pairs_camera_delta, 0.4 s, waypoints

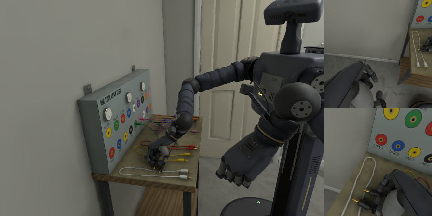R -26 240 813, -6 100 6, -94 -7 33, 0, tips 17 35 106, 19 56 106, 7 43 70, -10 40 62, -21 39 56. L 187 160 490, 20 68 70, 88 -44 17, 11, tips 17 -28 106, 18 -65 108, 7 -43 75, -10 -40 66, -22 -39 60. Base. Camera 1369, -5 -94 -35

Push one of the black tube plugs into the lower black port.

R: position x=-11 y=-68 z=+14 rotation rx=-3.2 ry=+19.5 rz=+5.8 thumb thumb_x=+4 thumb_y=+24 thumb_z=-16 index index_x=+4 index_y=-21 index_z=-16 middle middle_x=+0 middle_y=+0 middle_z=-4 ring ring_x=+0 ring_y=+0 ring_z=-4 little little_x=+0 little_y=+0 little_z=-2 | L: position x=+0 y=+0 z=+0 grip=+1 thumb thumb_x=+0 thumb_y=+1 thumb_z=+0 index index_x=+0 index_y=-1 index_z=+0 ring ring_x=+0 ring_y=+0 ring_z=+1 little little_x=+0 little_y=+0 little_z=+0
